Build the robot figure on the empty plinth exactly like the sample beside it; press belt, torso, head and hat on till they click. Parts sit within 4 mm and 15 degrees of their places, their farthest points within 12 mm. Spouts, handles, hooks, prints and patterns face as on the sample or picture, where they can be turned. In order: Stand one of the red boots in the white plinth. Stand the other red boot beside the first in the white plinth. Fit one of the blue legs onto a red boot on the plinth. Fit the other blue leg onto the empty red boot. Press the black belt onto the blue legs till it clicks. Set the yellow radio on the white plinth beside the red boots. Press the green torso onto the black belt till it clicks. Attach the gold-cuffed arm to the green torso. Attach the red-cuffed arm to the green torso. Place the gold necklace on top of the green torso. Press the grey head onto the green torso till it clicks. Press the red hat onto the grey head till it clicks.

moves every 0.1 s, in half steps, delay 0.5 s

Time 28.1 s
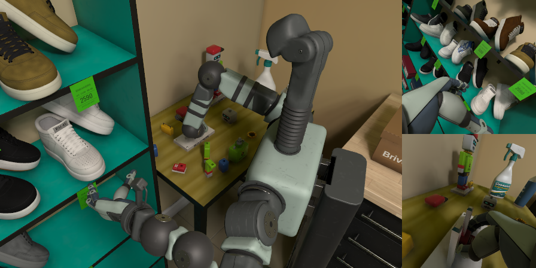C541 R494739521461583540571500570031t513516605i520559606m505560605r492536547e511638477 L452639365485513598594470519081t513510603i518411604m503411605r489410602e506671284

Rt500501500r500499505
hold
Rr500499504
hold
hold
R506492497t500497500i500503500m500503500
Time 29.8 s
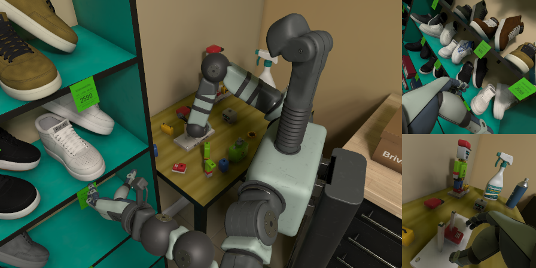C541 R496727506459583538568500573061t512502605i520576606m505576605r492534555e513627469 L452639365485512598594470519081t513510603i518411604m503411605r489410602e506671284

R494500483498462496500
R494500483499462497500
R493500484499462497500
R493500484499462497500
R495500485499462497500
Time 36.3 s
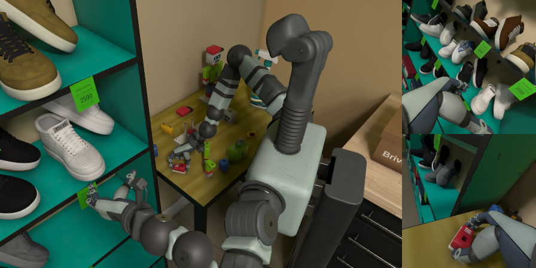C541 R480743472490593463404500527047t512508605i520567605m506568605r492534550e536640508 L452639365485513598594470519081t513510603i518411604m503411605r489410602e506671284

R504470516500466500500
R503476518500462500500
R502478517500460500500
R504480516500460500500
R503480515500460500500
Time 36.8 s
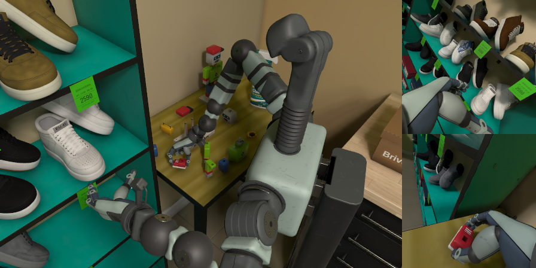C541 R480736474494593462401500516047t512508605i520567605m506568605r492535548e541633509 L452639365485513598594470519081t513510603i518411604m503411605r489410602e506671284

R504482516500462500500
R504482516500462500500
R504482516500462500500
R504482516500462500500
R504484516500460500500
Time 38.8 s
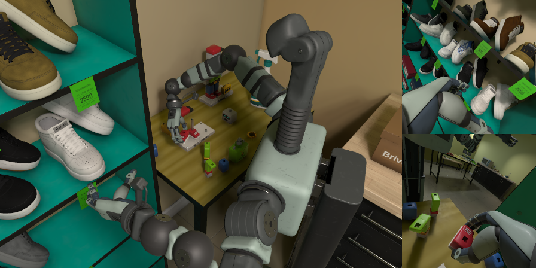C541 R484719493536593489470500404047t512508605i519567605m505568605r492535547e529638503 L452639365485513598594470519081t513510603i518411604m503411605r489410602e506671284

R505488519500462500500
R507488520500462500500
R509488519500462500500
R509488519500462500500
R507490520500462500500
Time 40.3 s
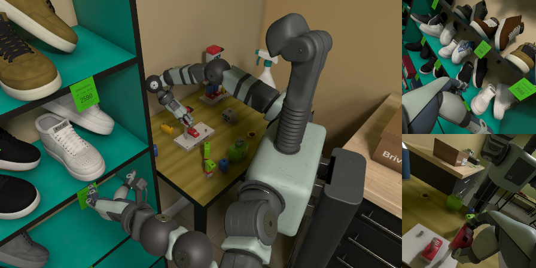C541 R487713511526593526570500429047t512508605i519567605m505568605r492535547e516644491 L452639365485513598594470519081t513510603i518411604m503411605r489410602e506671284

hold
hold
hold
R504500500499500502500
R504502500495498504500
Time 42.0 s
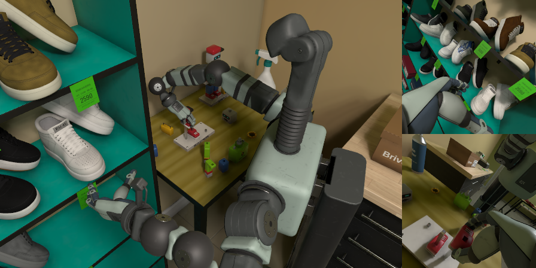C541 R488718512520596521573500432047t512508605i519567605m505568605r492535547e516646492 L452639365485513598594470519081t513510603i518411604m503411605r489410602e506671284

hold
hold
hold
R504498498
hold
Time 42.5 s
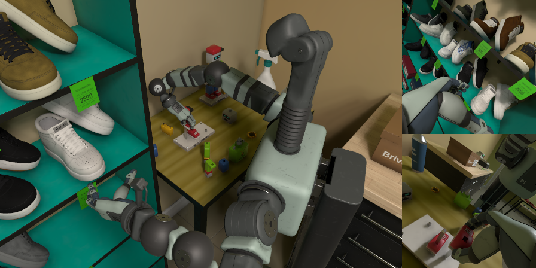C541 R488719512520596521573500432047t512508605i520567605m505568605r492536547e516647492 L452639365485513598594470519081t513510603i518411604m503411605r489410602e506671284

hold
R503506499
R503516499
R503530499
R503540499
R503546499
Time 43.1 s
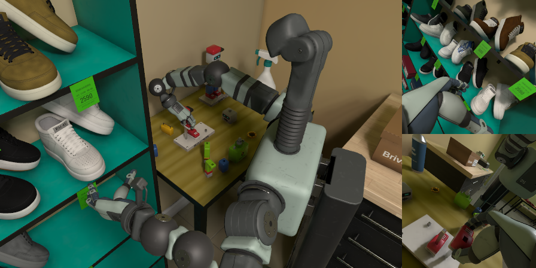C541 R488719512520596521573500432047t512508605i520567605m505568605r492536547e516646492 L452639365485513598594470519081t513510603i518411604m503411605r489410602e506671284

R503548499
R503548499500500500500
R503546499
R503538499
R503530499
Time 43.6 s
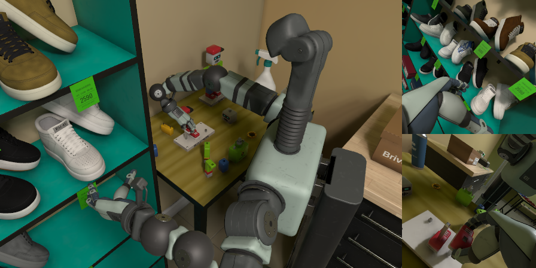C541 R488728512520596521573500432047t512508605i520567606m505568605r492536547e515653492 L452639365485513598594470519081t513510603i518411604m503411605r489410602e506671284

R504520498
R504512498
R503506499
hold
hold
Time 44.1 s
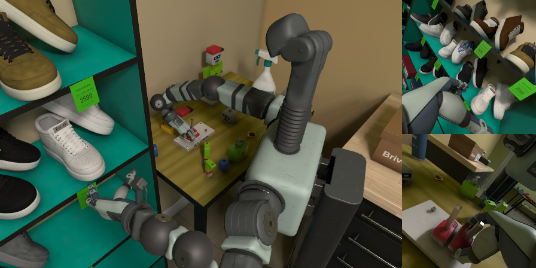C541 R488738512521596521573499431047t512508605i520567606m505568605r492536547e514662492 L452639365485513598594470519081t513510603i518411604m503411605r489410602e506671284

hold
R503500499
Rt501518498m499492498
hold
hold
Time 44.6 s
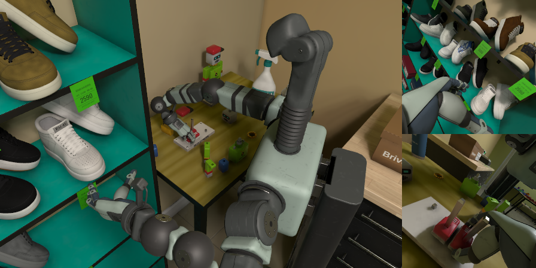C541 R488740512521596521573499431047t513508605i520567606m505568605r492536547e514664492 L452639365485513598594470519081t513510603i518411604m503411605r489410602e506671284

Rt501516498i499492499m499494499
Rt500507500i500497500m500497500
Rt500499500i500501500m500500501
Rm500501500
Ri500501500
Rt499500500i500501500m500501500
Rt500498500i500502500m500502500
Rt500496500i500503500m500504500
Ri500503500m500504500
R503498502t500499500i500503500r500499502
Rt500502500i500503500r500499504
Rr500499504
Rr500499505
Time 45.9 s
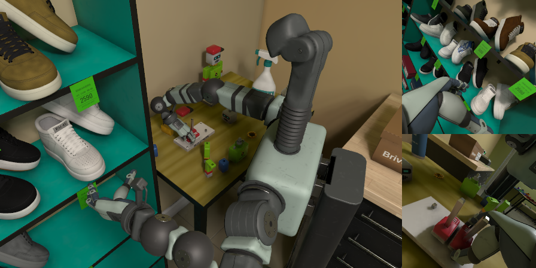C541 R488740512521596521573500432052t513505605i520569606m506570605r492536547e514664492 L452639365485513598594470519081t513510603i518411604m503411605r489410602e506671284

Rr500499504
Rr500499504
hold
R502494497
R499486495
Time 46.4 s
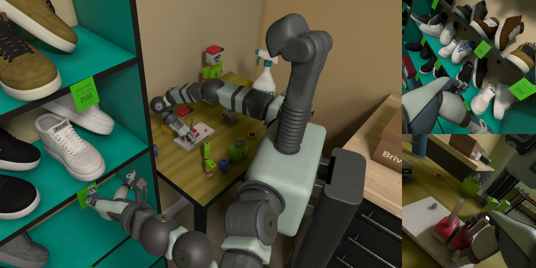C541 R488740512520596521573500431057t513504605i520574606m506573605r492535551e514664492 L452639365485513598594470519081t513510603i518411604m503411605r489410602e506671284

R493470489
R489454484
R476446477500502500500
R462448470500504500500
R461464475501514498500
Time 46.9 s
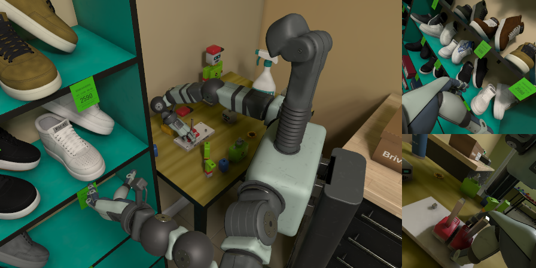C541 R487739512520596521573500432057t513505605i520574606m506573605r492534555e514663491 L452639365485513598594470519081t513510603i518411604m503411605r489410602e506671284

R471480483502528497500
R483492490503536495500
R490496497503538495500
R497498498503538495500
R497496498502538497500
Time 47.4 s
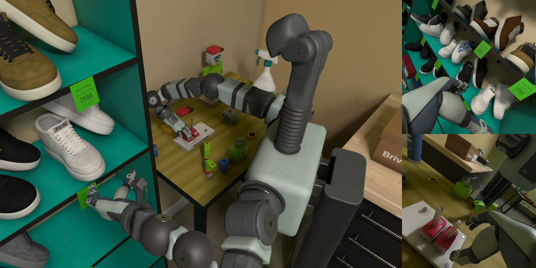C541 R480727506521595521571500430057t513505605i520574606m506573605r492534555e512658489 L452639365485513598594470519081t513510603i518411604m503411605r489410602e506671284

R496496495502536497500
R495498497501538494500
R495498497501538494500
R495498497500536496500
R495496497500536496500
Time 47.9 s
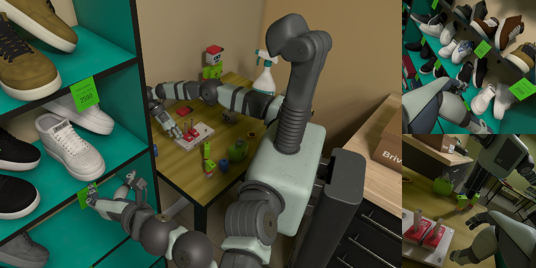C541 R476725504533594514541499409057t513505605i520574606m506573605r492534555e513663490 L452639365485513598594470519081t513510603i518411604m503411605r489410602e506671284

R498498496501538494500
R499498497501538494500
R497498498499536495500
R497498498499536495500
R497500498499538495500
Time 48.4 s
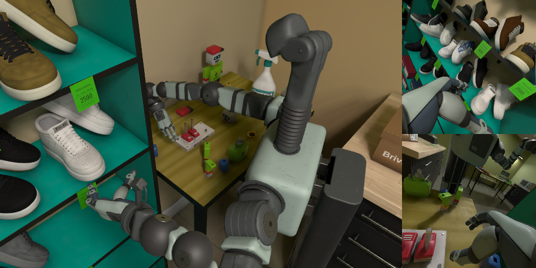C541 R473725503540591502508499400057t513505605i520574606m506573605r492534555e514667491 L452639365485513598594470519081t513510603i518411604m503411605r489410602e506671284

R497498498499538495500
R497498498498538496500
R497498498498536496500
R497498498498536496500
R497498498498538496500
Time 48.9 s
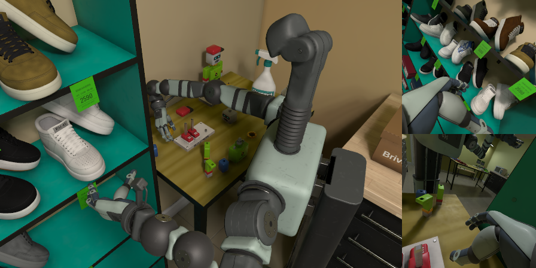C541 R472725502544589489477499403057t513505605i520574606m506573605r492534555e517664496 L452639365485513598594470519081t513510603i518411604m503411605r489410602e506671284

R497498498498538496500
R498500499496538495500
R498500499496538495500
R497498498495538497500
R497498498495536497500
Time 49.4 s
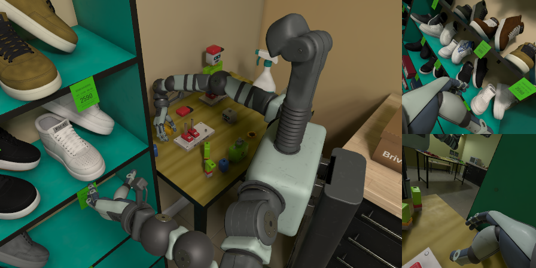C541 R469725501541586471443499418057t513505605i520574606m506573605r492534555e523659503 L452639365485513598594470519081t513510603i518411604m503411605r489410602e506671284

R497500498495536497500
R497500498495538497500e540514526
R497500498495538497500
R499500497496536500500
R498502496496538500500
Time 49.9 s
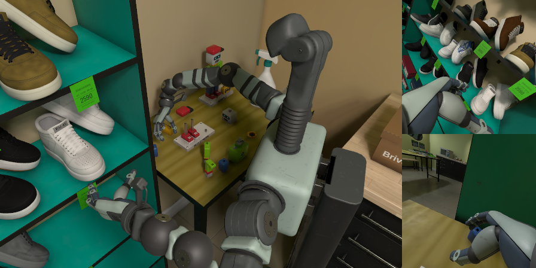C541 R468725500532584456420499440057t513505605i520574606m506573605r492534555e533657510 L452639365485513598594470519081t513510603i518411604m503411605r489410602e506671284

R498502496494538499500
R498500496494538499500
R498502496494536499500
R498500496495538501500
R498502496495538501500
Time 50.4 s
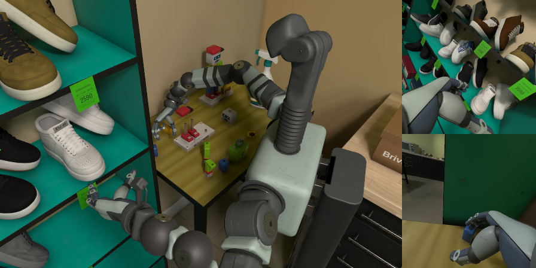C541 R465725499515581443404500474057t513505605i520574606m506573605r492534555e545660518 L452639365485513598594470519081t513510603i518411604m503411605r489410602e506671284

R498502496495538501500
R498502496495536501500
R496500495495536501500
R496502495495538501500
R497504494494538503500
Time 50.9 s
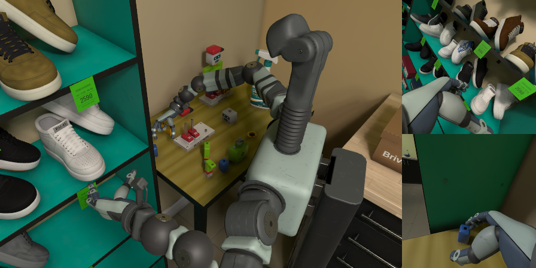C541 R464725498497578437400500505057t513505605i520574606m506574605r492534555e557664522 L452639365485513598594470519081t513510603i518411604m503411605r489410602e506671284

R499504495494538503500
R499504495495536504500
R498502496495536504500
R498504496495538504500e501518498
R499504495496538502500
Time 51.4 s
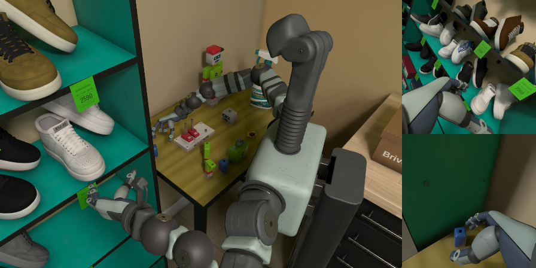C541 R461726497474574438408500539057t513505605i520574606m506574605r492534555e563666523 L452639365485513598594470519081t513510603i518411604m503411605r489410602e506671284

R499506495496538502500
R497504494497536505500
R497506494497536505500
R497506494497538505500
R497508494497538505500
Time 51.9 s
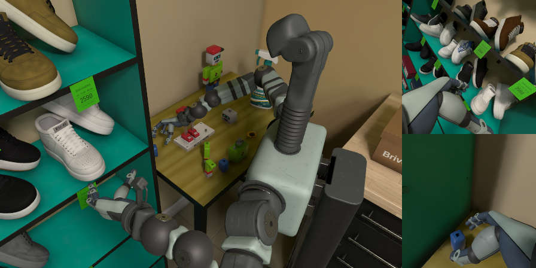C541 R460727496452570448426500568057t513505605i520574606m506574605r492534555e565669523 L452639365485513598594470519081t513510603i518411604m503411605r489410602e506671284

R497508494497536505500
R496508495498528503500
R498506496501520503500
hold
R503502499500504500500
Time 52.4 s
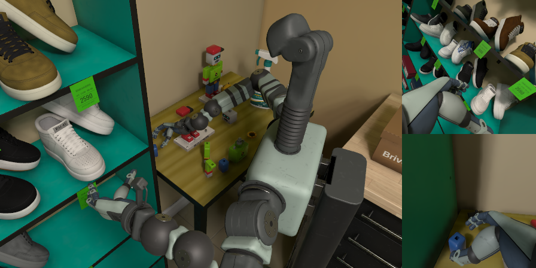C541 R458728495434566465453500588057t513505605i520574606m506574605r492534555e559673521 L452639365485513598594470519081t513510603i518411604m503411605r489410602e506671284

hold
hold
hold
hold
R500498500
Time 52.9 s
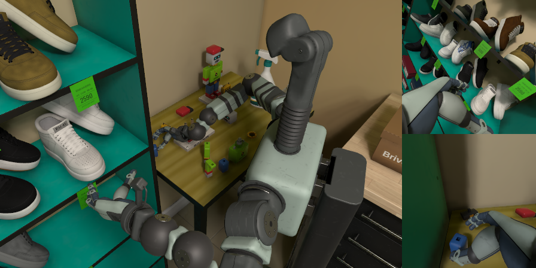C541 R457730495427565478471500596057t513505605i520574606m506574605r492534555e554675520 L452639365485513598594470519081t513510603i518411604m503411605r489410602e506671284

hold
R500498500
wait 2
R500504500m500499500
R498510499t500504500i499497500m500495500
R497514498499500502500i499496500
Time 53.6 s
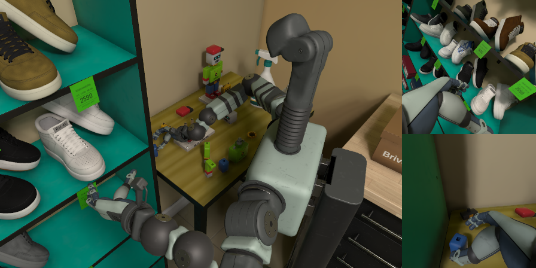C541 R457730495427565478471500596057t513505605i520574606m506574605r492534555e553675519 L452639365485513598594470519081t513510603i518411604m503411605r489410602e506671284

R494516499t500504500m500496500
R492522498t499500500i500501500m500499500e488514493
R490528497t500510499i500496499m500495499r500500499e484518491
R492526498t500501500i500499500m500499500r500500501
R494518499t500505500i500498500m500497500r500500501
Rt500498500i500499500m500502500r500500501
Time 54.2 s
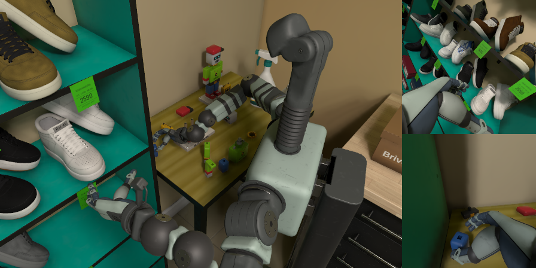C541 R455733494427564478471500596049t513508605i520571606m506569605r492534555e552676519 L452639365485513598594470519081t513510603i518411604m503411605r489410602e506671284

R501502498
Rm500502500
hold
Rt500502500i500498500m500499500
Rt500505500i500495500m500495500
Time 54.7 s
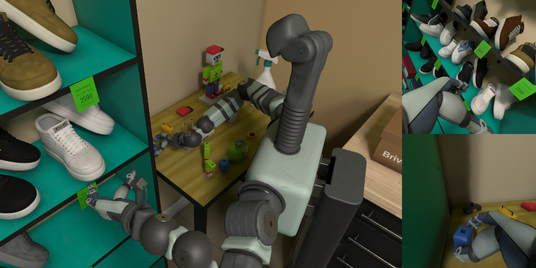C541 R453739494427564478471500596042t513513605i520569605m506566605r492534556e549679517 L452639365485513598594470519081t513510603i518411604m503411605r489410602e506671284

hold
Rt500505500i500495500m500496500
Rt500504500i500495500m500496500
Rt500504500m500496500
Rt500504500i500495500m500496500
Rt500499500i500501500m500496500
Rt500506499i500498500m500498500r500500499
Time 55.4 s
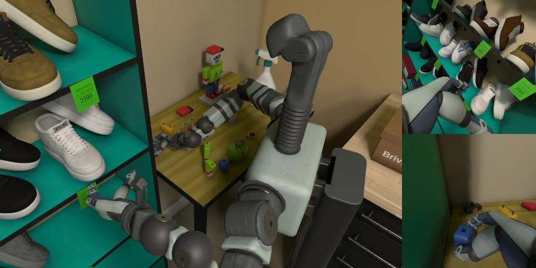C541 R453739494427564478471500596035t513516604i520563605m506563605r492534556e549679517 L452639365485513598594470519081t513510603i518411604m503411605r489410602e506671284

Rt501513497i500495499m500496499r500500497
Rt501519495i499491498m499494498
Rm499493497
Rt501517496i499490498m499491497r500500498
Rm500491497r500500498
Rr500500498
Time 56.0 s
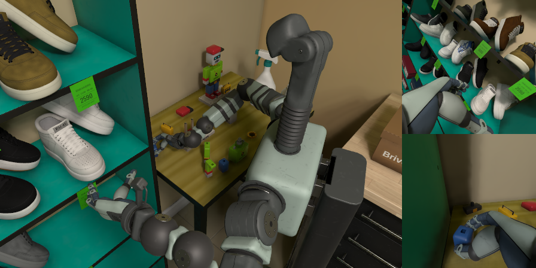C541 R453739494427564478471500596031t513517605i520560605m506560605r492534555e549679517 L452639365485513598594470519081t513510603i518411604m503411605r489410602e506671284

Rr500500498
R503490499
R504480500r500500498
R505464503
R510450506500496500500
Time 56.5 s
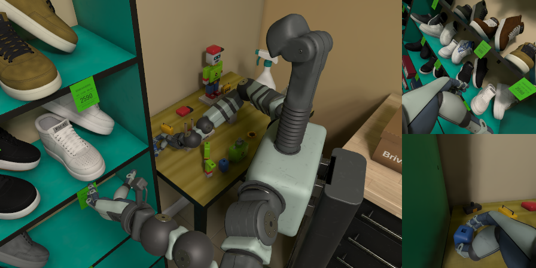C541 R453739494427564478471500596029t513519604i520559605m505560605r492534551e549679517 L452639365485513598594470519081t513510603i518411604m503411605r489410602e506671284

R520436514500490500500r500501498
R534428525500482500500
R550426537500476500500
R561430545500474500500
R572436552500472500500r500501499
